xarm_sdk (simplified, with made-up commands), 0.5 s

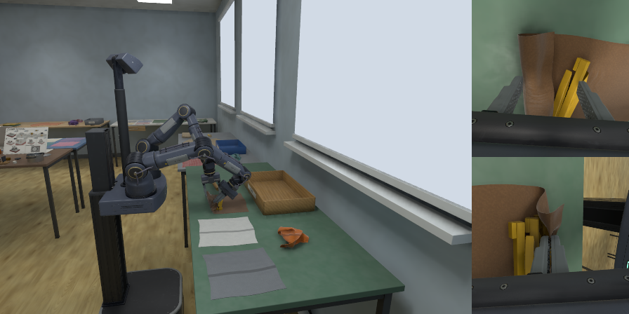R 458 -124 42, -72 -1 -70, -70 0 72, 2. L 453 15 40, 12 -2 -99, 99 2 12, 74. Base. Camera 312 -1622 688, 17 95 -25, 99 -17 0
right.set_servo_cartesian([458.0, -124.2, 41.6, 134.2, -0.4, -89.5])
right.set_gripper_position(16)
left.set_servo_cartesian([453.3, 15.0, 40.3, 173.3, 1.3, 90.8])
left.set_gripper_position(574)
base.move(0.0, 0.0, 0.0)

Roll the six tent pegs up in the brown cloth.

right.set_servo_cartesian([457.8, -123.9, 44.0, 134.2, -0.4, -89.5])
right.set_gripper_position(29)
left.set_servo_cartesian([460.1, -0.6, 45.7, 176.5, 5.0, 90.5])
left.set_gripper_position(817)
base.move(0.0, -0.1, 0.0)
